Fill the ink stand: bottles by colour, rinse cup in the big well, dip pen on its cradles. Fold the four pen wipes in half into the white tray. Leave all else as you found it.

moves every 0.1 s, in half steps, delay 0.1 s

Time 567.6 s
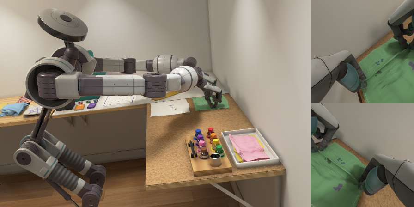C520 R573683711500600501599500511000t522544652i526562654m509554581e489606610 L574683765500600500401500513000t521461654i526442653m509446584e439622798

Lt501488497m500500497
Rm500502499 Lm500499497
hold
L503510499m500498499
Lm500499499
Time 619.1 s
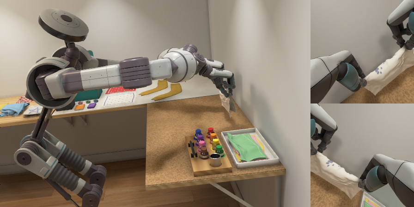C520 R581639638524597501597476511000t522549654i524568656m509556578e475572543 L580639690523597501403523508000t522457653i525437655m509444578e463627770

R526502428500500489500e476514456 L526500428501500487500e526510448
R526502428500500489500e475514458 L524500427499500487500e526510448
R526500428500500489500e474514460 L524502427499500488500e526506448
R526500428500500489500e475512463 L526502428500500489500
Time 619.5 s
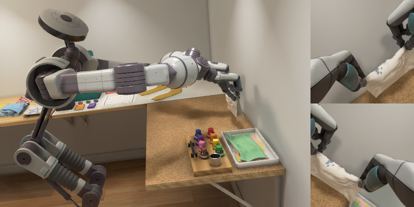C520 R587639623531595501595469511000t522549654i524568656m509556578e470574534 L585639675531595501405530508000t522457653i525437655m509444578e469628759

R526500428500500489500 L526498428501500487500
R524502427500502489500 L524502427500500489500
R524500427500500489500 L522502427500500489500
R520502426500500489500e474512466 L519502428500500489500
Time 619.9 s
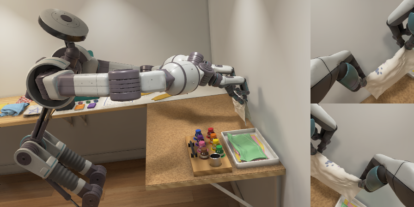C520 R593639606538592501592462510000t522549654i524568656m509556578e465577527 L592639658538593501408538508000t522457653i525437655m509444578e474630747

R517500424501500492500e475504469 L516502426500500491500
R511500426501500494500 L512502424
R510500423 L508502424500500496500e516496439
R508504424500500496500 L506502424e516492441
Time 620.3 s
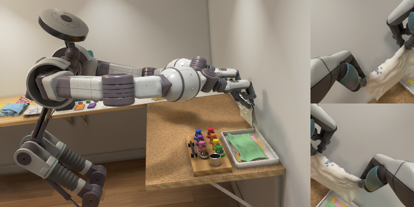C520 R596640591543590501590457511000t522549654i524568656m509556578e459579520 L595640643542591501410542508000t522457653i525437655m509444578e478631734

R508502424 L507500426500500496500e514492440
R505502430 L506502428e512496440
R506500433501500498500 L504502432e509496441
R505502436 L503502435501500498500e508496444
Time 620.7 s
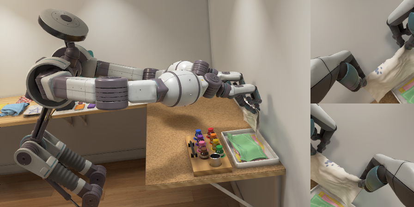C520 R597640576544590501589456511000t522549654i524568656m509556578e454580514 L596640628544590501410544508000t522457653i525437655m509444578e481629722

R506500439501502498500 L505500441500500496500e506496448
R505500445 L505502445e506494452
R505502450499500497500 L503502449
R503502453 L503502453501500498500
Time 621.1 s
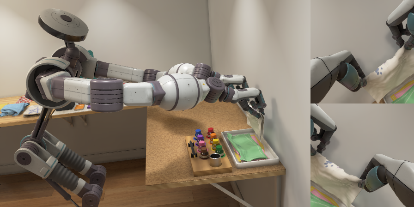C520 R598640564545589501589455510000t522549654i524568656m509556578e450580511 L597640616545589501411545507000t522457653i525437655m509444578e482628711

R504506458 L504504458
R504506462501500498500 L502506461
R502510466 L504508467
R502512472 L503510473499500497500
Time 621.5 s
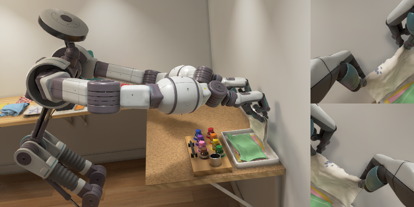C520 R599641555547589501588454510000t522549654i524568656m509556578e448581509 L598641607546589501411546508000t522457653i525437655m509444578e482627702

R503514479 L501514478
R504516486 L501518487
R502516490 L503516493
R501512494 L502514495
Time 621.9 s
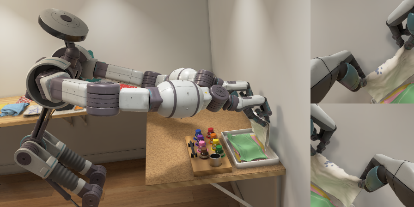C520 R599644551547588501588454510000t522549654i524568656m509556578e447582508 L598644603547588501412547507000t522457653i525437655m509444578e482628698

R499510497e500502500 L501510494e501496498
Re504500502
hold
R500500500
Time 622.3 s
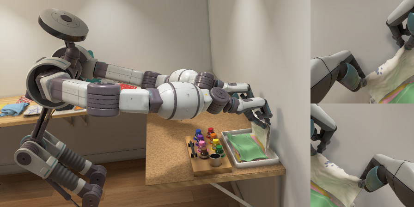C520 R599646550547588501588453510000t522549654i524568656m509556578e447583508 L599646602547588501412547507000t522457653i525437655m509444578e482628697

hold
hold
hold
hold
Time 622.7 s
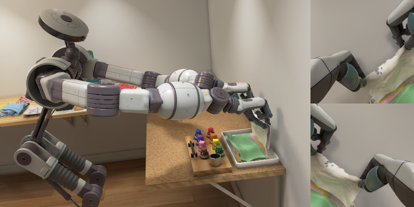C520 R599646550547588501588453510000t522549654i524568656m509556578e447583508 L599646602547588501412547507000t522457653i525437655m509444578e482628697

hold
hold
R500504500 L498504499
R500508500 L498508499
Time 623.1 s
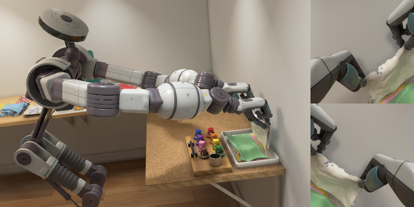C520 R599646550547588501588453510000t522549654i524568656m509556578e447583508 L599646602547588501412547507000t522457653i525437655m509444578e482628697

R498514499 L497514501
R498516499499502497500 L496518500
R494522499 L494524499
R491526500 L490526498
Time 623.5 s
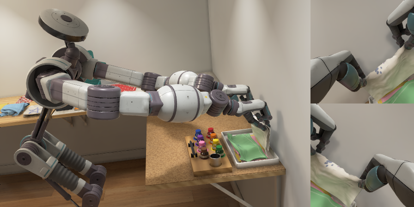C520 R599649550547588501588453510000t522549654i524568656m509556578e447585508 L598649602547588501412547507000t522457653i525437655m509444578e481629697

R487526499 L487528501
R483528499499500502500 L485526500
R480528500e490502493 L484526502501500503500
R478526499500500504500e492496494 L482526501500500504500
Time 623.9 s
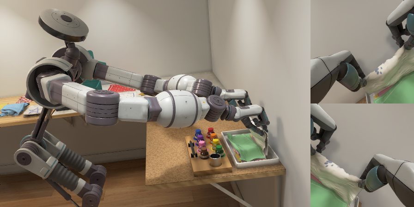C520 R596654550547588500588453510000t522549654i524568656m509556578e445589506 L595654602547588501412547508000t522457653i525437655m509444578e480633698

R478524499501500507500e492496494 L480524500499500506500
R477526498501500507500 L478526499499500506500
R478524499499500506500 L480524500501500507500
R478524501499498508500 L480524500500500509500
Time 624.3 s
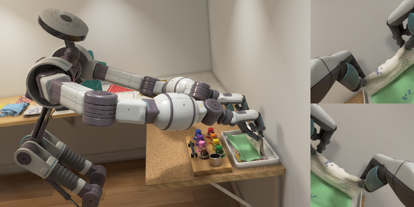C520 R591660550544590501590457510000t522549654i524568656m509556578e443589505 L591660602543590501410543508000t522457653i525437655m509444578e479636699

R478522501500498511500 L478522499500500511500
R478522499501500512500 L478522499499500513500
R478522499501500512500 L478522499501500513500e499504502
R478522499499500513500 L478522499501500512500e501502503
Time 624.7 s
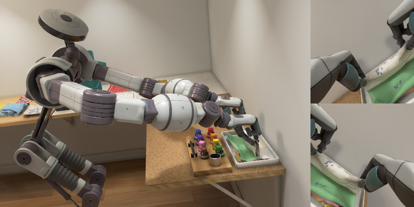C520 R587665550537593501592463510000t522549654i524568656m509556578e443588504 L586665602536593500407536507000t522457653i525437655m509444578e478639700

R477522498498500514500 L478522499501500513500e497504501
R478520499500500515500 L478522499500500515500e496504498
R479520502500500515500 L478520499500500515500
R480520500500500515500 L480520500500500515500
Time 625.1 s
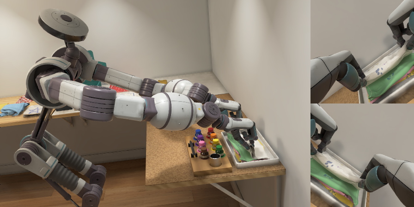C520 R581669550528596501595472510000t522549654i524568656m509556578e443584504 L581669602527596501404527508000t522457653i525437655m509444578e477639700

R482518501500500515500 L483518499500500515500
R485514500499500513500 L485516500499500513500
R487512501500500511500e507482508 L487512501500500511500
R487510499500500509500 L491510500500500509500e499500497
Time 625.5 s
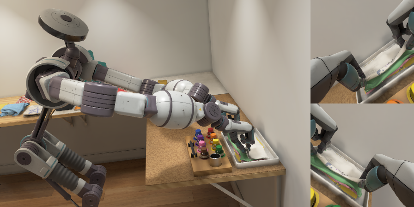C520 R578673550519598500598481511000t522549654i524568656m509556578e444581506 L577673602518598500402518508000t522457653i525437655m509444578e477640699

R493506501499500506500e505490504 L494504499499500506500e503500497
R492514499499500506500 L493514501
L500498500499500502500
hold
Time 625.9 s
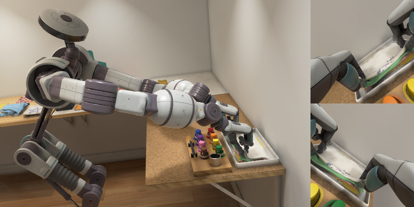C520 R576674550515599500598485511000t522549654i524568656m509556578e445579506 L576674602514599500401514507000t522457653i525437655m509444578e477640699

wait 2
R500500500
Rt500505498i501492497m500499503 Lt500495498i500504498m500501503
Rt500495499i500504499m500500507 Lt500502500i499492501m500501507
Rt500488500i499512500m500497511 Lt500507500i498486500m500501512
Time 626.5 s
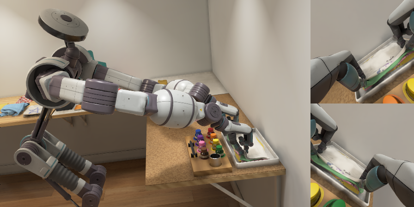C520 R576675550514599500598486511000t522549654i524568656m509556578e445579506 L576675602514599500401514507000t522457653i525437655m509444578e477640699

Rt500487500i498514500m500499510 Lt500509501i498482500m500500511
Ri499510500m499500507 Lt500507501i499487500
Rt500496500m500500503 Lt500503500i499494500
Ri500500499m500501502 Lm500500501
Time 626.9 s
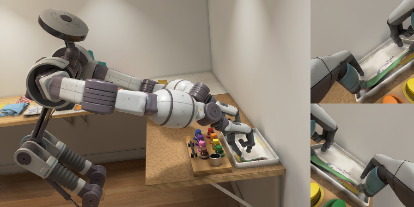C520 R576674550514599500598486510010t521536653i523581655m509554591e445579506 L576675602514599500401514507010t521464653i523421655m509446592e477640699

hold
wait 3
R500496500 L500494500
R498490499 L498488499
R497482501 L498480499
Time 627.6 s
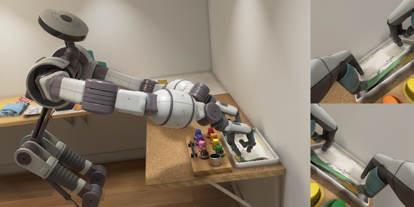C520 R576674550514599500598486510012t522535653i523581654m509555593e445579506 L576674602514599500401514507012t522465653i523419655m509446592e477640699

R497474501 L497476501
R497466501 L497468501
R496460498 L496462500
R494454499e487478494 L494454499
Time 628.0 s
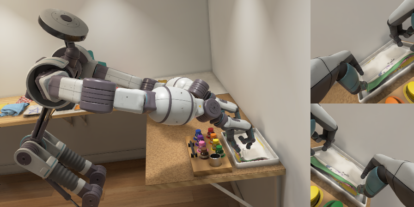C520 R575670550515599500598486511012t522535653i523581654m509555593e443578505 L575670602514599500401514507012t522465653i523419655m509446592e477639699

R492448499e485472493 L492448499
R488440501 L487440501e513474506
R482440501 L482440501
R476440500 L476440500
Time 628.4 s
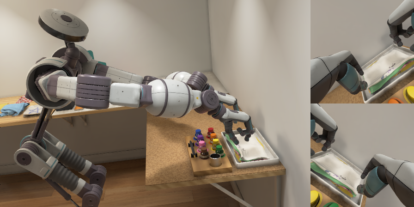C520 R574661550515599500598485510012t522535653i523581654m509555593e440573504 L574661602514599500401514507012t522465653i523419655m509446592e479635700

R468454499 L470452498
R470460498 L470460498
R472468498 L472468498
R476474500 L476476500
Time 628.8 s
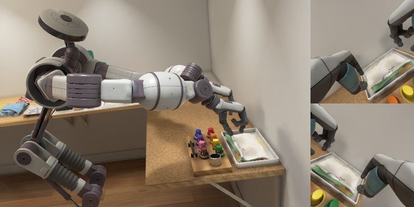C520 R568649550515599500598485510012t522535653i523581654m509555593e434570500 L568648602514599500401514507012t522465653i523419655m509446592e480632701

R480480500 L480480500
R487486501 L485486500
R491490500 L492490499
R494496499 L496496500
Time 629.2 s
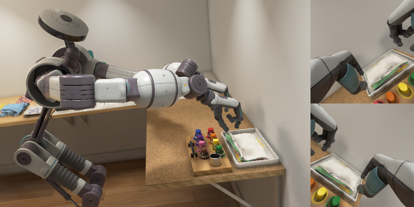C520 R564644550515599500598485510012t522535653i523581654m509555593e429570497 L564644602514599500401514507012t522465653i523419655m509446592e481632702

R498498499
L500500500
hold
Rt500498500i500503500 L500500500t500502500i500497500
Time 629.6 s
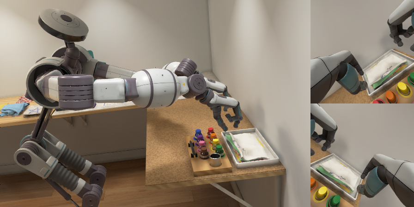C520 R563643550514599500598486510012t522535653i523581654m509555593e429570497 L563643602514599500401514507012t522465653i523419655m509446592e481632702

R497498501t500494500i499506500 L497500503t500506500i499494500
R493496501t500491500i499509500 L492498507501500498500t500509500i499491500
R488494501499500497500t500489500i499510500 L490494513t500511500i499490500e501498518
R485492504t500489500i499511500 L485492518501498498500t500512500i499489500e501500522
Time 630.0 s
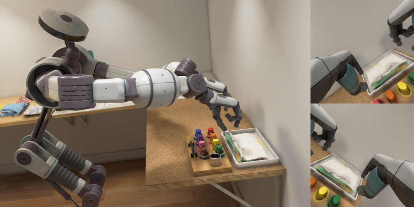C520 R563643550514599500598486510019t521530653i523586654m509555593e428570497 L562643602514599500401514507019t521469653i522414655m509446592e481632703

R480490506501502498500t500488500i499511500 L479490521499498497500t500512500i499489500e498504528
R475490506502502496500t500488500i499511500 L475490526499498497500t500512500i499489500
R470486504502502496500t500488500i500511500 L472486533500498496500t500512500i500489500
R464486506502502496500t500488500i500512500 L467484535500498496500t500512500i500488500
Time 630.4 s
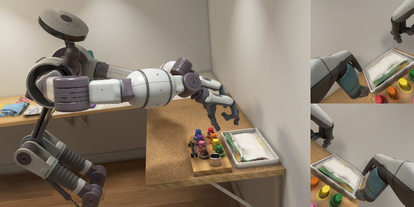C520 R559641551517599500598483509040t521517653i521599655m509555593e424570495 L559641607516599500402516506040t521484653i521401655m509446592e480633708

R462482507502502495500t500488500i500512500 L460482541500498496500t500512500i500488500
R456482509501502494500t500488500i500511500 L457480546500498496500t500511500i500489500
R452480509501502494500t500489500i500511500 L455480552501498494500t500511500i500489500
R453480512t500489500i500506501 L454480554501498494500t500511500i500489499e490506557
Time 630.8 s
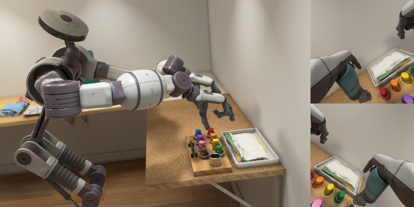C520 R551638552521598501598479508062t521502653i521614655m509555593e417573491 L551638615520598500402520505062t521498653i521386655m509446592e479636717

R454484514502500496500t500489499i500508499 L454484558500498496500t500511499i500490498
R455490517t500491498i500508498 L459488563501498498500t500509499i500492498
R458494520501502498500 L463494567500498500500
R462496520 L465496568500498500500e481506562
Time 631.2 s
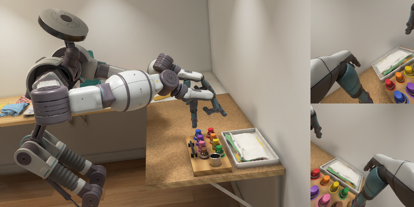C520 R542634555524597501597476507080t521488652i521623655m509555593e409576487 L542634627525597499403525503082t521512652i521373653m509446592e476638729

R462498522 L467500568
R462498522 L469498569502498501500
R462498522 L467498568
R463500523500502500500 L467498568
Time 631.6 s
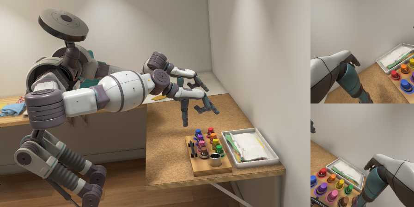C520 R534633560525597501597475506085t521486652i521628653m509555593e404578486 L535633641525597499403525502086t521514652i521370653m509446592e471640742

R463500523 L469500569e471502564
R463500525 L469498569502498501500e471498564
R461498524 L469498569e468498562
R462498522 L468498567e464502561
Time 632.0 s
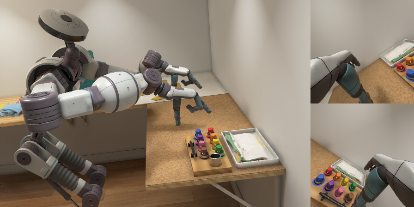C520 R526633564525597501597475505085t521486652i521628653m509555593e401579485 L528633655525597500403525502086t521514652i521370653m509446592e465641755

R462498522500502500500 L467498568500498500500e460500563
R463500523 L467500568e459498563
R463498523 L469498569e458496564
R463498523 L469498569e454494563
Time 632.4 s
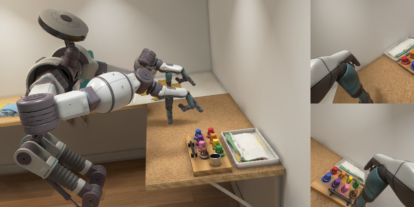C520 R518633569526597501597474504085t521486652i521628653m509555593e398580484 L521633669526597500403526501086t521514652i521370653m509446592e457641768

R461500524 L467500568e450494563
R462498522500502500500 L467498568500498500500e448490562
R462500522 L467500568e443488562
R463498523 L469498569e441484563
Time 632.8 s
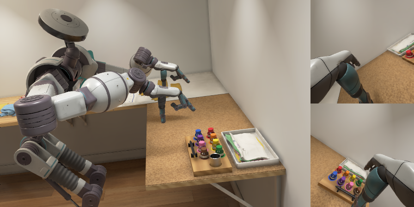C520 R511632573526597501597474504085t521486652i521628653m509555593e396581483 L516632682526597500403526501086t521514652i521370653m509446592e446640782

R463500525 L469498569e436478563
R462500522499502502500 L468498567500498500500
R464498521 L469498565
R468498518 L470498561
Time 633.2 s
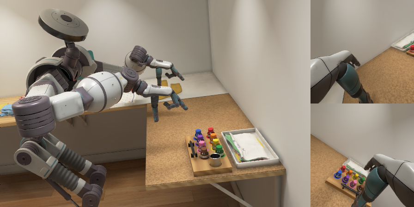C520 R502632579526597500597474503085t521486652i521628653m509555593e395581483 L508632698526597500403526499086t521514652i521370653m509446592e433636795

R481500513 L475498557
R493500506 L476500548
L487500529
hold
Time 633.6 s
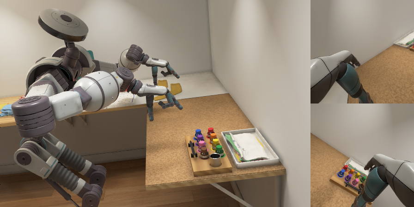C520 R498632581526597500597474503085t521486652i521628653m509555593e395581483 L503631709526597501404526499086t521514652i521370653m509446592e419631806

hold
hold
R500500500 L500500500500498500500
hold
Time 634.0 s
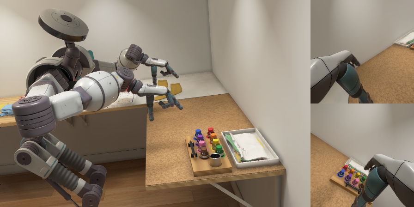C520 R498632581525597500597475503085t521486652i521628653m509555593e395581483 L502632711526597500403526499086t521514652i521370653m509446592e418630807

hold
hold
hold
hold
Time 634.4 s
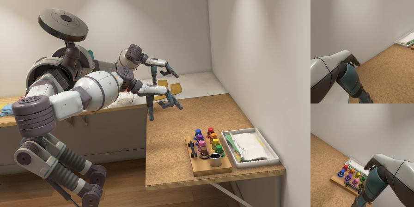C520 R498632581525597500597475503085t521486652i521628653m509555593e395581483 L502631711526597501403526498086t521514652i521370653m509446592e418631807

hold
hold
hold
hold
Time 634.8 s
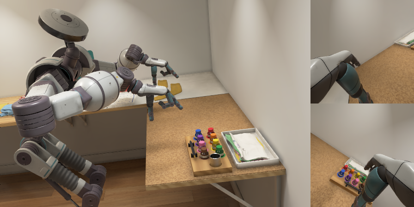C520 R498632581525597500597475503085t521486652i521628653m509555593e395581483 L502631711526597501403526498086t521514652i521370653m509446592e418631807

hold
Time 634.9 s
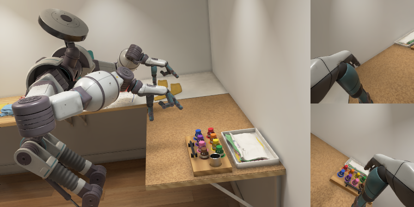C520 R498632581525597500597475503085t521486652i521628653m509555593e395581483 L502631711526597501403526498086t521514652i521370653m509446592e418631807

hold
hold
hold
hold
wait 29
done
